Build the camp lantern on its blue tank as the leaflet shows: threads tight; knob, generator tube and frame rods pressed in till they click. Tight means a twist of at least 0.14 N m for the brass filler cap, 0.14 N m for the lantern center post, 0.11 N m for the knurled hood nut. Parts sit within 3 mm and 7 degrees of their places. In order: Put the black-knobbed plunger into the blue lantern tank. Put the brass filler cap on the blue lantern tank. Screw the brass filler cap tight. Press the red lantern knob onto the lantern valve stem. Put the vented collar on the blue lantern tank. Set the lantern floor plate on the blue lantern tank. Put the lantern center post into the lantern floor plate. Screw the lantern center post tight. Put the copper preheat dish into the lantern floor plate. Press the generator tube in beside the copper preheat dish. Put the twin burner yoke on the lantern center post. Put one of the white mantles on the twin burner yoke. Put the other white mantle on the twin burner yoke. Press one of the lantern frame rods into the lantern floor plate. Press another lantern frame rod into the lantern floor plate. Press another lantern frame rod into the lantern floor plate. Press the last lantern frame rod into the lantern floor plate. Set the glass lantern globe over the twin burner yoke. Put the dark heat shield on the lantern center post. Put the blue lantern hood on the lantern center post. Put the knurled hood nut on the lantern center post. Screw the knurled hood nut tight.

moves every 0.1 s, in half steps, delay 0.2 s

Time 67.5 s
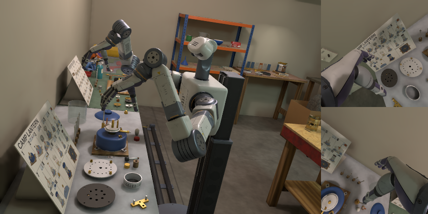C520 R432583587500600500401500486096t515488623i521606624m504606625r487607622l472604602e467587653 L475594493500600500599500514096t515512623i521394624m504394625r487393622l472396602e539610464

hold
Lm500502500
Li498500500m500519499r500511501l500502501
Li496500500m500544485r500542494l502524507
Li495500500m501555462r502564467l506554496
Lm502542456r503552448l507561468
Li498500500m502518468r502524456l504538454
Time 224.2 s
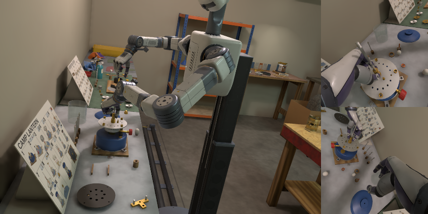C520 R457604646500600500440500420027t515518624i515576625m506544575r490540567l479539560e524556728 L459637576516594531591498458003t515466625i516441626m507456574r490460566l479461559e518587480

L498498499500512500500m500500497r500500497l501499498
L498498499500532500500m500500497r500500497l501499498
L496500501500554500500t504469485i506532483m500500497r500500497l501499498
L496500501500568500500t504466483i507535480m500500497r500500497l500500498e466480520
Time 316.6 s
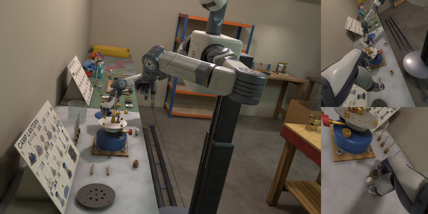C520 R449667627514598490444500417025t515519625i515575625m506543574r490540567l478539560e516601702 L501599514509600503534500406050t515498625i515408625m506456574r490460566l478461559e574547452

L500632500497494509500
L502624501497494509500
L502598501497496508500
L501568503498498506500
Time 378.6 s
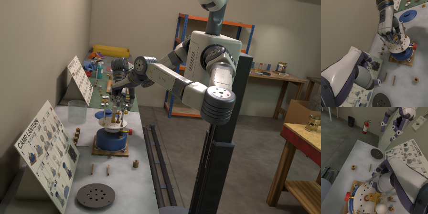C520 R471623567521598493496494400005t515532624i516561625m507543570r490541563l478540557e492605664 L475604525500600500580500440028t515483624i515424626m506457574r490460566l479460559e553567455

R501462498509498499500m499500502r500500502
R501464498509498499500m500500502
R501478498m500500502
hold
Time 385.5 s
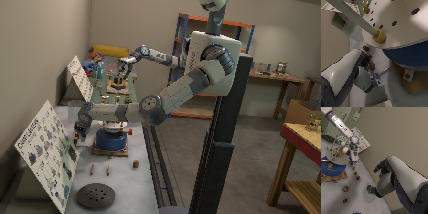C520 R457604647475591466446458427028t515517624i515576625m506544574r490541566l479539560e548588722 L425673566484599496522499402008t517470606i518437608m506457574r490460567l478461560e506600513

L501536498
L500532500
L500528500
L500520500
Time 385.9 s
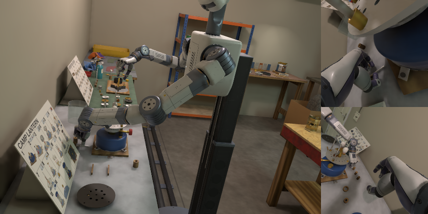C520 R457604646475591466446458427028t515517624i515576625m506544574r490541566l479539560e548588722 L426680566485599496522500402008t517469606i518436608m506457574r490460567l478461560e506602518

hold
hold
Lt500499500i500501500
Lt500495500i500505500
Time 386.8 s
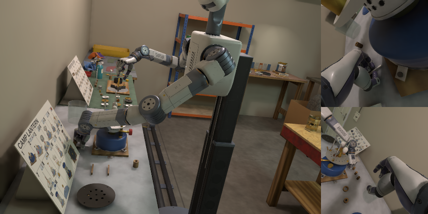C520 R457604646475591466446458427028t515517624i515576625m506544574r490541566l479539560e548588722 L426683566485599496522500402001t518465606i518441608m506457574r490460567l478461560e506602520

Li500505500
Lt500501500i500501500
Lt500496499i500501499m500500499r500500498l500500498
Lt501493498i501503498m500500497r500500497l501500497
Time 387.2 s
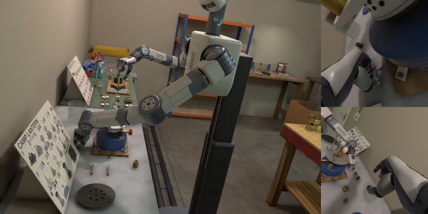C520 R457604646475591466446458427028t515517624i515576625m506544574r490541566l479539560e548588722 L426683566485599496522500402001t517467606i519447608m506457574r490460567l478461560e506602520

Lr500500497
Lm500500497r500500497l501499497
L500496500t500496498i500504498m500500497r500500497
L500490500m500500497r500500497l500500498
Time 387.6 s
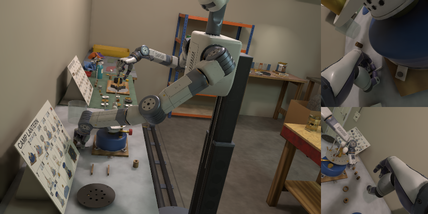C520 R457604646475591466446458427028t515517624i515576625m506544574r490541566l479539560e548588722 L425683565485599496522500402000t518464606i519447607m506457571r490460564l479461557e506602520

L500482500t500495498m500500497r500500497l500500498
L500478500m500500497l500500498
L500470500m500500497r500499497l500499498
L500458500e500486468
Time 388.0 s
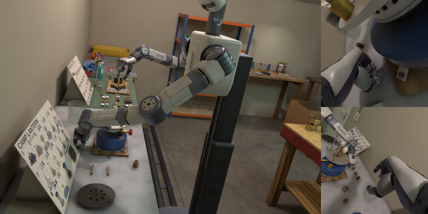C520 R457604646475591466446458427028t515517624i515576625m506544574r490541566l479539560e548588722 L425680565485599496522499402000t517464606i519447608m506456568r490460560l479460554e506602518

L501454498m500500497r500499498l500499498e499484466
L500454500
L500468500
Li501505497m500499499r499499499l500499499
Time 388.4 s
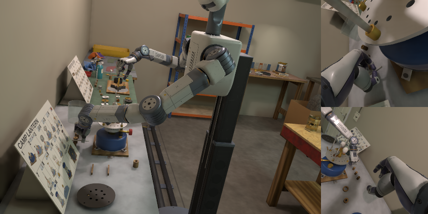C520 R457604646475591466446458427028t515517624i515576625m506544574r490541566l479539560e548588722 L426672565484599496522499402000t517463606i519447608m506456564r490459557l478459552e506600511

hold
hold
L499496502m500499500r500498499
L503472505500496500500
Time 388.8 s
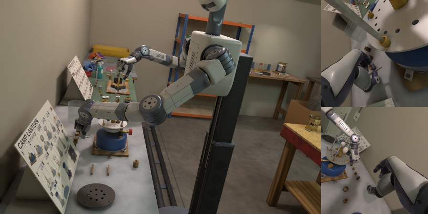C520 R457604646475591466446458427028t515517624i515576625m506544574r490541566l479539560e548588722 L426669565485599496522499402000t517463606i519447608m506456563r490458556l478458551e506599510

L506444508500492500500
L512414515500486500500
L516396522500480500500
L520388528500476500500
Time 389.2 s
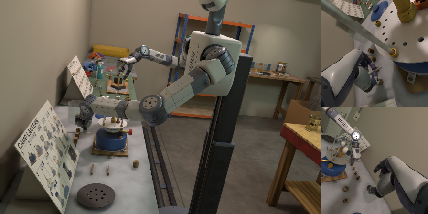C520 R457604646475591466446458427028t515517624i515576625m506544574r490541566l479539560e548588722 L427659567485599495527500404000t517463606i519447608m506455563r490457556l478458551e507597505

L523386533500476500500
L532394542500474500500
L542404558500472500500e486478497
L554426573500470500500
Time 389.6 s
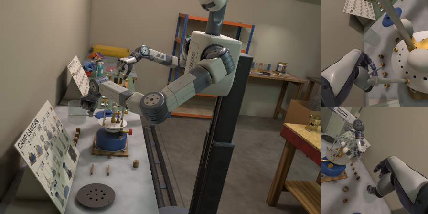C520 R457604646475591466446458427028t515517624i515576625m506544574r490541566l479539560e548588722 L432636574485599493543500410000t517463606i519447608m506455563r490457556l478458551e506591499

L562446586500470500500
L568472594500472500500
L569490597500474500500
L571500597500476500500
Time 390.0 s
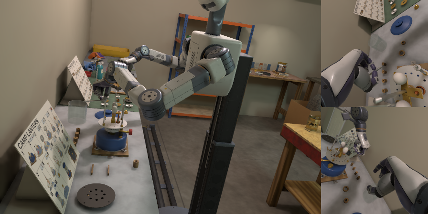C520 R457604646475591466446458427028t515517624i515576625m506544574r490541566l479539560e548588722 L444624591486598489561500421000t517463606i519447608m506455563r490457556l478458551e503592505

L573508598500476500500
L568524594500474500500
L563544589500472500500
L557568576498470499500
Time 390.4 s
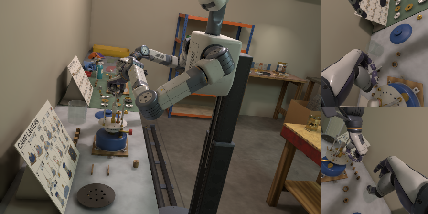C520 R457604646475591466446458427028t515517624i515576625m506544574r490541566l479539560e548588722 L459626610488599487574500433000t517463606i519447608m506455563r490457556l478458551e502599522

L545588561498472499500e518528565
L532604544500474500500e506508544
L521612530499474502500e514514539
L518616523500476500500e533530541
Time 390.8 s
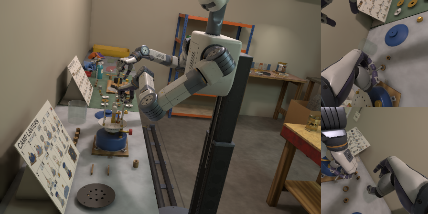C520 R457604647475591466446458427028t515517624i515576625m506544574r490541566l479539560e548588722 L468643624492598484586499450000t517463606i519447608m506455563r490457556l478458551e506605536

L518616523500478500500e544538546
R502500501 L516612520500480500500e544534546
L513606517502482501500e540528545
L509588511502488501500e529518533
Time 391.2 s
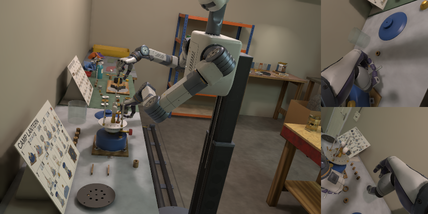C520 R457604646475591466446458427028t515517624i515576625m506544574r490541566l479539560e548588722 L472667628494598483593499465000t517463606i519447608m506455563r490457556l478458551e513611546

L503562505e512504521
L500534500e501498509
Le497498501
hold
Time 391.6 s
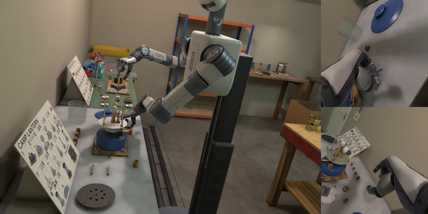C520 R457604646475591466446458427028t515517624i515576625m506544574r490541566l479539560e549587722 L473681630495598483595500470000t517463606i519447608m506455563r490457556l478458551e517613551

hold
hold
Le487492500
Le477482501
Le474478502
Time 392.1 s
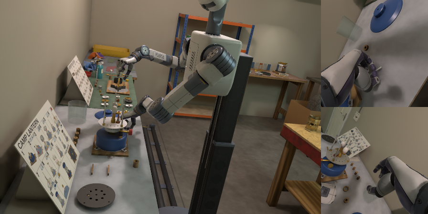C520 R457604646475591466446458427028t515517624i515576625m506544574r490541566l479539560e549588722 L473681630495598483595500470000t517463606i519447608m506455563r490457556l478458551e516612551

L500504500
L500512500
L502512501
hold
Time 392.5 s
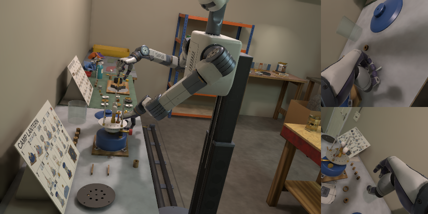C520 R457604646475591466446458427028t515517624i515576625m506544574r490541566l479539560e549588722 L473682630495598483595500469000t517463606i519447608m506455563r490457556l478458551e513610551

L500500500
hold
Lt501497498i501504497
Lt500499499i500502499
Lt500501500i500499500
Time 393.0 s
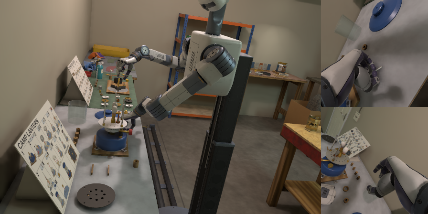C520 R457604646475591466446458427028t515517624i515576625m506544574r490541566l479539560e549588722 L473683630495598483595500469000t517463606i519447608m506455563r490457556l478458551e513610551

Lt500503500i500497500
Lt500505500i499495500
Li499492500m500501504r500502504l500502503
Lt500502500m500501506r500501503l500501503
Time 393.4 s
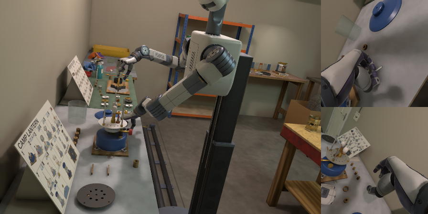C520 R457604646475591466446458427028t515517624i515576625m506544574r490541566l479539560e549588722 L473682630495598483595500469002t518466606i519444608m506455563r490457556l478458551e513610551

Lm500500506r500502507l500501503
Lm500500506r500500504l501502504
Lm500501505r500500504
Lm500501504r500500502l501501503
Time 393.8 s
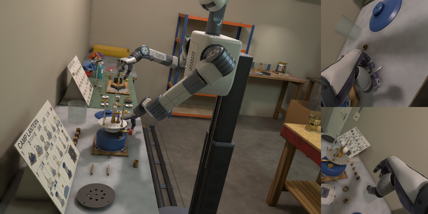C520 R457604646475591466446458427028t515517624i515576625m506544574r490541566l479539560e549588722 L473682630495598483595500469006t517468606i518438608m506456570r490459562l478460555e513610551

Lm500500502r500500502
Lm500500501l500500502
Lm500500501r500501501
Rt500499501i499503501 Lr500501501l500500502
Rt500491502i499512502 Lr500501501
Rt500480501i500521500
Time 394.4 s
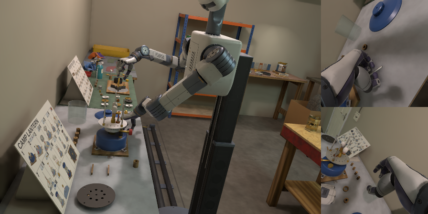C520 R457604646475591466446458427029t515517624i515577625m506544574r490541566l479539560e549588722 L473682630495598483595500469006t517468606i518438608m507457574r490459565l478461559e513610551

Rt500475499i500524498
Rt501480497i501517497
Rt500489498
hold
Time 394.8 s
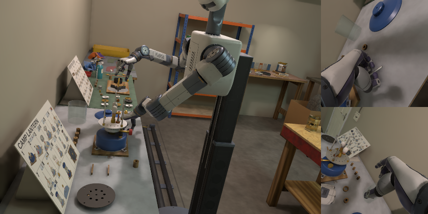C520 R457604646475591466446458427067t515492624i515603624m506544574r490541566l479539560e549588722 L473682630495598483595500469006t517468606i518438608m507457574r490460566l478461560e513610551

hold
hold
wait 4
Rt500514502i499485502 L501474498e512512489
Rt500516500i499483498 L506446489e522524473
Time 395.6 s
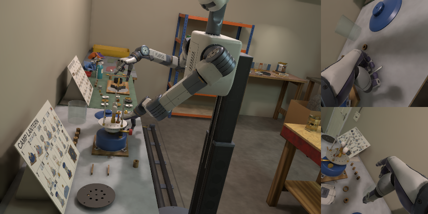C520 R457604646475591466446458427072t515488623i515605624m506544574r490541566l479539560e549588722 L473682630495598483595500469006t517468606i518438608m507457574r490460566l478461560e513610551

Rt500515498i500485496 L518428460502504501500e519524437
Rt500509493i501488486 L532420429503506499500e505514403
Rt501511486i502489485 L541420404503508499500e500502382
R499504496501502498500t501510485i501490488 L545424397504510499500e503492377
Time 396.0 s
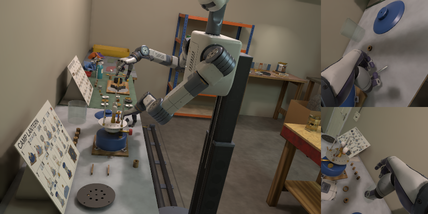C520 R457604647475591466446458427046t515505623i515587621m506544574r490541566l479539560e549588722 L476671625495599484595500468006t518468606i518438608m507457574r490460566l478461560e516614539

R503518491503512497500t501512489i501490495 L549424392505510497500e508484374
R508538482506522496500t501512495i501491499 L548428394503510497500e513476380
R515558473509532492500t501510498i501495500e515536480 L541430398503510497500e513470386
R516572465510542489500t501509499i501495500e521584444 L532432399503510497500e516460389
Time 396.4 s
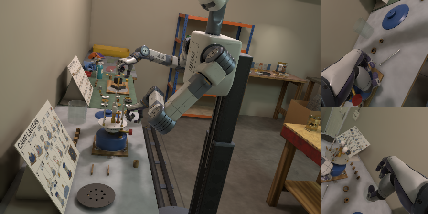C520 R457607645475591468442460430025t516518607i517572608m506544574r490541566l479539560e550588722 L485655604494599489592501462006t518468606i518438608m507457574r490460566l478461560e518611514

R516582459511550487500t500499500i500499500e529620408 L518430394504510495500e519448386
R515588456511554487500t499496500i500497499m500500498r500500498l500500499e532626380 L506428388504510495500e527432381
R515594454510556484500t500499500i500497500m500500501r500499500l500500501 L493426384504510495500e535416377
R516596453508558482500t500503500m500500501l500500501 L480426384503510497500e543402379
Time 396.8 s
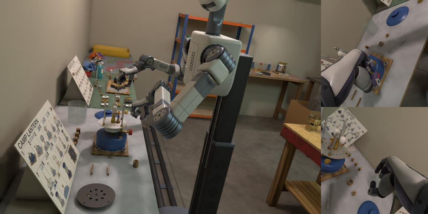C520 R461622639475595482420469449015t517526606i517567608m506544574r490541566l479539560e555609706 L490641583495600492589501455006t518468606i518438608m507457574r490460566l478461560e522601490

R515596454506558481500t501504500m500500501r500500501 L470428387503510497500
R517596455504558480500t500501500l500500499 L464428387506510496500
R517598455503556480500t500502499i500497499m500500499r500501499e525538380 L462430386506510496500
R517600455503556480500t500500499i500499500m500501500r499500500e499522422 L464430387505510497500
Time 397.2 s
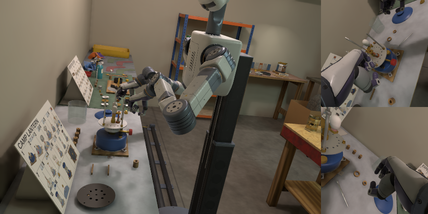C520 R464642630483598494403483485012t517527607i518565608m506543574r490540566l479539560e563626674 L486625559497600495586500449006t518468606i518438608m507457574r490460566l478461560e533580466

R515598461500552481500t500502499i500498499m500500499r500500499e479514457 L464432393503508497500
R513596466497548484500t501501500i500501500m500500501r500500501e470510475 L465434397503508497500
R510584478497534489500e468504496 L469446416503508497500
R506564489499518496500l500500501e472500514 L478460440503506497500
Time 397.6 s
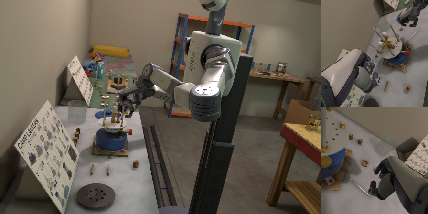C520 R468662621496600498403496523010t517528606i518563607m506544574r490540565l479539559e561630663 L479611536498600498582500443006t518468606i518438608m507457574r490460566l478461560e549562455

R503538499501506498500t500500501e482498517 L488478466
R500514500e490498509 L497492489
R500502500
hold
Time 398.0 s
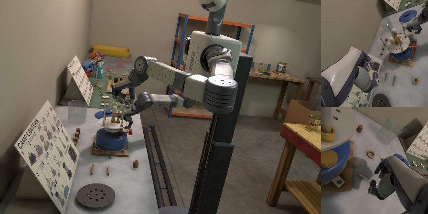C520 R469674619499600498406500535010t518529606i518564607m506543575r490540566l478539560e557630665 L475604525500600500580500440006t518468606i518438608m507457574r490460566l478461560e553558453

hold
L500500500
R500506500
R499524502503502499500
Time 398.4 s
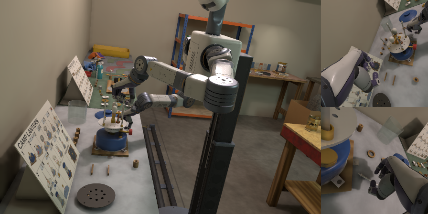C520 R469674618499600498406500535010t518529607i518564607m506543575r490540566l478539560e557630665 L475604525500600499580500440006t518468606i518438608m507457574r490460566l478461560e553557453

R499540502
R500544500
R500534500
R500518500
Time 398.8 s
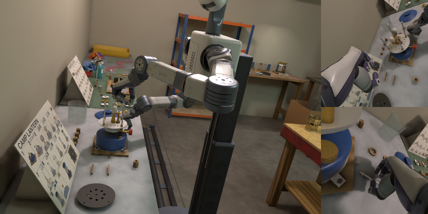C520 R469680619500600499407500536010t518529607i518564607m506543575r490540566l478539560e557630664 L475604525500600499580500440006t518468606i518438608m507457574r490460566l478461560e553557453

hold
hold
Rt500505500i501496501
hold
Ri500495500
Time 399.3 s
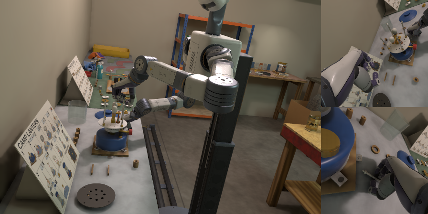C520 R469683619500600499407500536009t518530607i518564608m506543575r490540566l478539560e557630664 L475604525500600499580500440006t518468606i518438608m507457574r490460566l478461560e553557453

Rt500503500i500494500
Ri500495500
Ri501495500
Rt500502499i501494499
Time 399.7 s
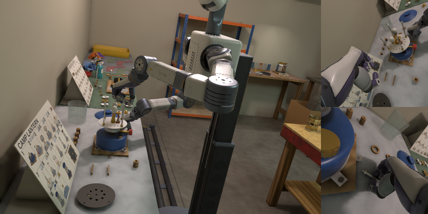C520 R469683619500600499407500536000t518535607i518557608m506543575r490540566l478539560e557630664 L475604525500600499580500440006t518468606i518438608m507457574r490460566l478461560e553557453

Rt500503499
Rt500503500
Rt500500499i500499499m500500499r500500499l501500499
Rt500502498i500497498m500500497r500500497l501500498
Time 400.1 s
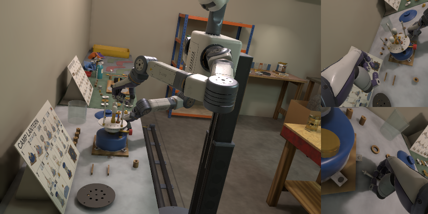C520 R469683619500600499407500536000t518536607i519553608m506543575r490540566l478539560e557630664 L475604525500600499580500440006t518468606i518438608m507457574r490460566l478461560e553557453

R502502501l501500497
R500500500t501504498i501496498m500500497r500500497
R500492500t501504498i501495497m500500497r500500497l500500497
R500482500m500500497r500500497
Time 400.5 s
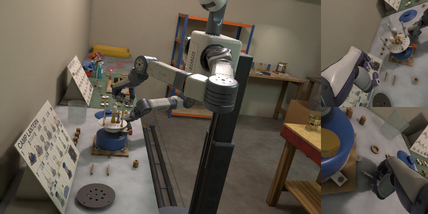C520 R469683619500600499407500536000t518536606i519552608m506544572r490540563l479539557e557630664 L475604525500600499580500440006t518468606i518438608m507457574r490460566l478461560e553557453

R500472500m500500497r500500497l501501498
R500458500m500500497r500500497l501501498
R500436500500498500500e491500508
R499420497498488499500m500500497r500501497l500500498e487498521
